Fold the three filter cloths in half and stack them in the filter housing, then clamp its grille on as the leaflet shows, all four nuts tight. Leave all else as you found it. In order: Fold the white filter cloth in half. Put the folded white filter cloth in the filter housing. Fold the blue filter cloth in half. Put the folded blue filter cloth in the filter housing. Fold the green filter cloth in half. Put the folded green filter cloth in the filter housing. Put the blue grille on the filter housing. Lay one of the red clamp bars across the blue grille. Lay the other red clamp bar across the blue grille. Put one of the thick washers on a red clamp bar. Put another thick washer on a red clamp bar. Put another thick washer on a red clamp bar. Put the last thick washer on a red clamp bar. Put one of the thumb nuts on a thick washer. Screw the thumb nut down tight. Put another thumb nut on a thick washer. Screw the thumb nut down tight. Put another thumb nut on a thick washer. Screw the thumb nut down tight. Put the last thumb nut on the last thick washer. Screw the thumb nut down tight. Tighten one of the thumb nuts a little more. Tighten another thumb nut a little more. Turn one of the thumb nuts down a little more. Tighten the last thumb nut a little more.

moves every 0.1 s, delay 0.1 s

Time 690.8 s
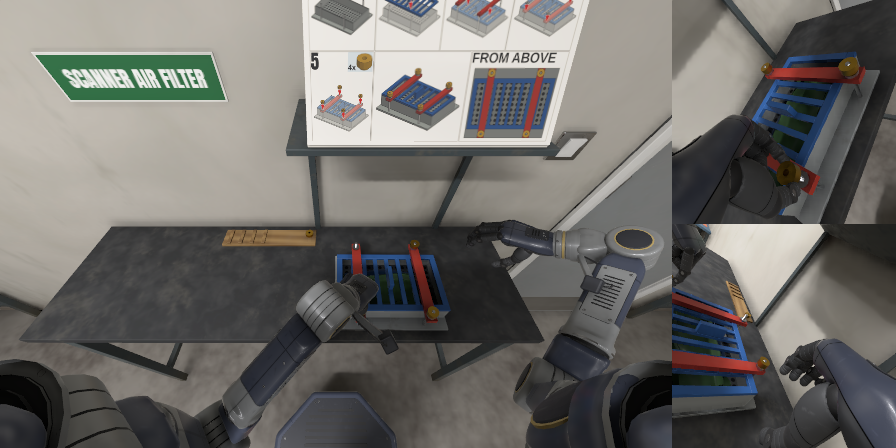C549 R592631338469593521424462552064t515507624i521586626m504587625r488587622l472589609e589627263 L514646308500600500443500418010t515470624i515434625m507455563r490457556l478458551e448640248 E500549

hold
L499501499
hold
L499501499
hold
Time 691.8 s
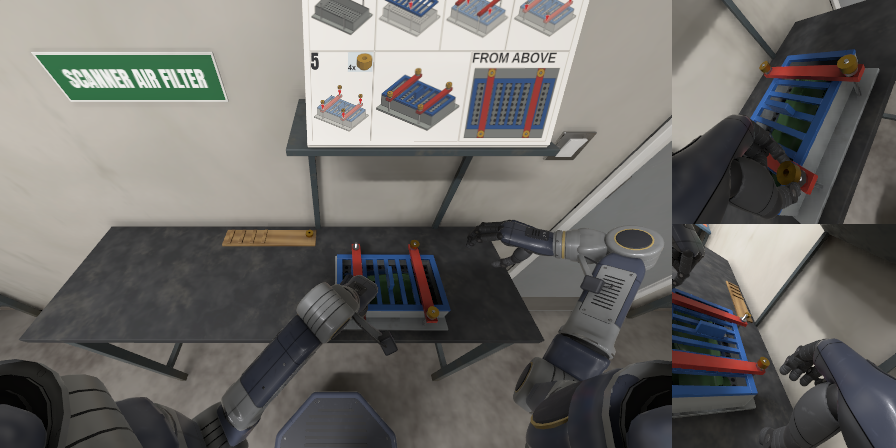C549 R592631338469593521424462552064t515507624i521586626m504587625r488587622l472589609e589627263 L514648308500600500443500418010t515470624i515434625m507455563r490457556l478458551e447640247 E500549

L499501499
L499501499
L499501499
L499501499
L499501499
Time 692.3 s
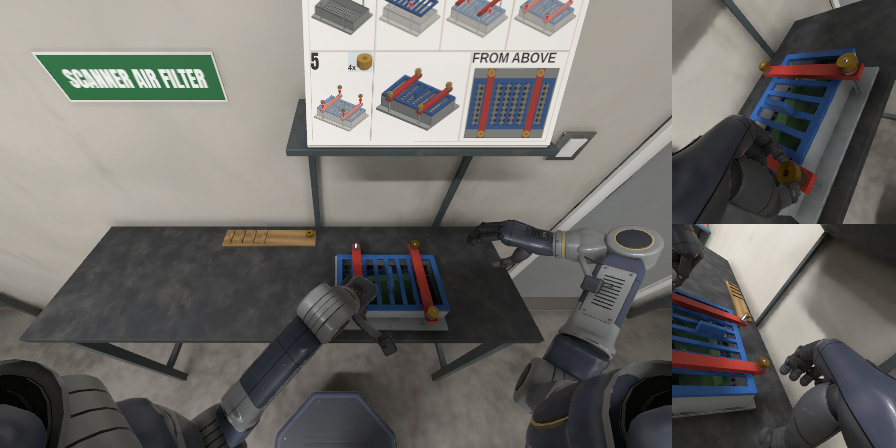C549 R592631338469593521424462552064t515507624i521586626m504587625r488587622l472589609e589627263 L514649308500600500443500418011t515470624i515434625m507455563r490457556l478458551e447640246 E500549

hold
L499501499
hold
L499501499
L499501499
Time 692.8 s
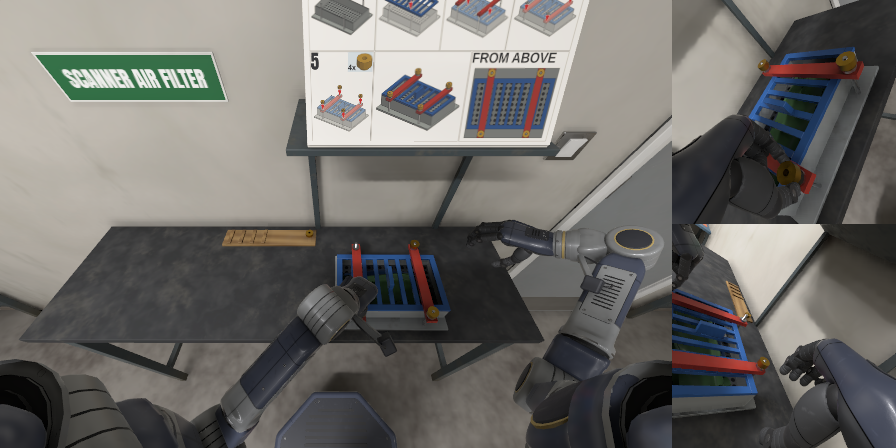C549 R592631338469593521424462552064t515507624i521586626m504587625r488587622l472589609e589627263 L514650308500600500443500418011t515470624i515435625m507455563r490457556l478458551e446640246 E500549

L499501499
L499501500
L499501500
hold
L499501499
hold
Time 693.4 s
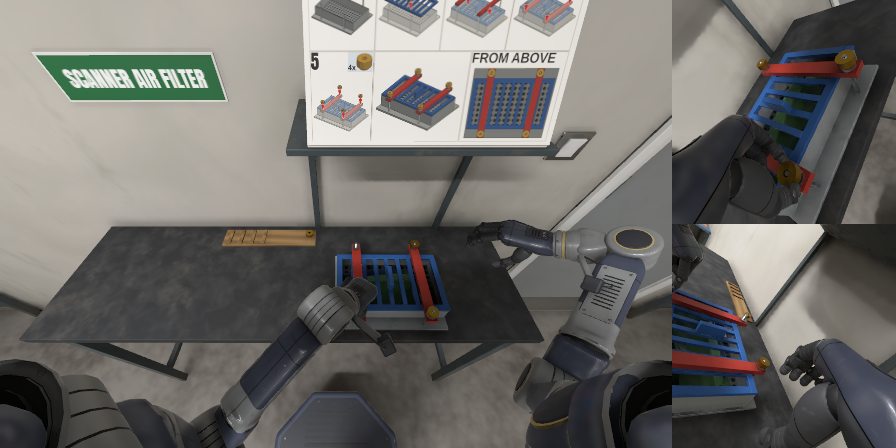C549 R592631339469593521424462552064t515507624i521586626m504587625r488587622l472589609e589627263 L514651308500600500443500418011t515471624i515435625m507455563r490457556l478458551e446640246 E500549

hold
Lt501492498i501508498m500500501
Lt500501500i500499500m500500502r500501501l500500501
Lt500505500i500495500m500500503r500501502l500501502
Lr500501503
Lt501503500i499497500m500500502l501501502
Lm500500502r500500502l501500502
Lt502500500
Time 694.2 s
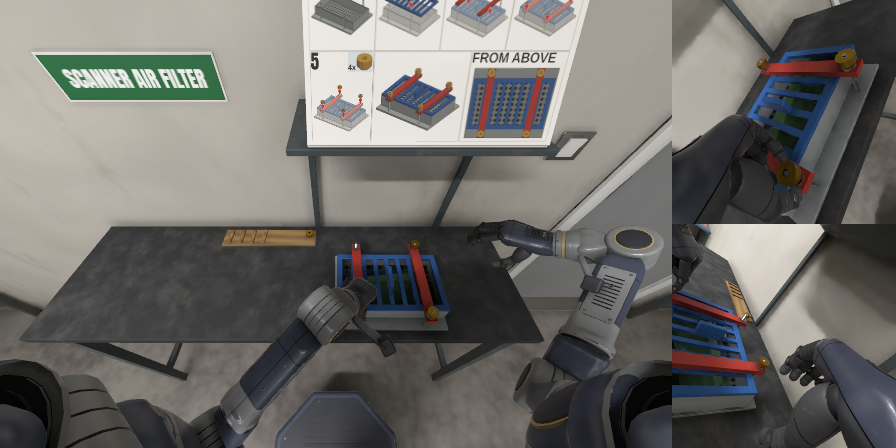C549 R592631338469593521424462552064t515507624i521586626m504587625r488587622l472589609e589627263 L514651308500600500443500418018t516476624i515430625m507455567r490459559l478459554e446640245 E500549

Lt501497500i500503500m500500502r500500501
Lt501492499i501508499r500500501l500500501
Lt500487498i501513498
Lt498488498i502512498r500500501
Lt497490498m500500501
Lt497490497i503511497
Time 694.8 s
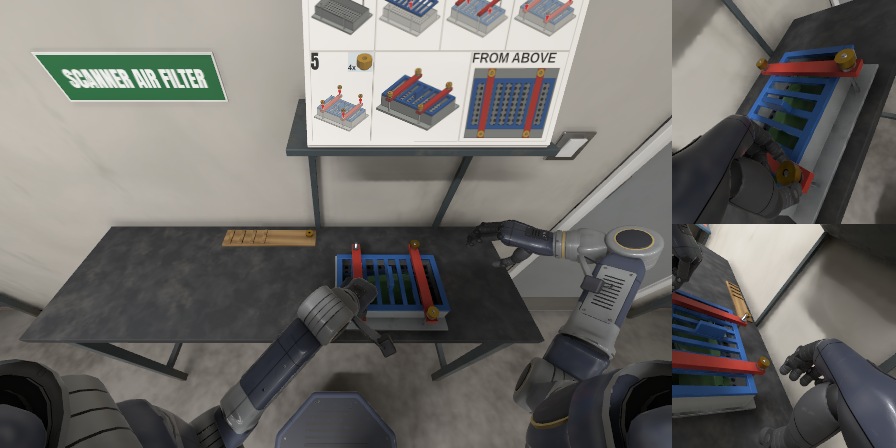C549 R592631338469593521424462552064t515507624i521586626m504587625r488587622l472589609e589627263 L514651308500600500443500418011t516471624i515435626m507455569r490459561l478459555e446640245 E500549

Lt496489497i503511497
Lt496488498i505512497l501500501
Lt495487498i505512497
Lt496486498i504513497
Lt497485498i502513497
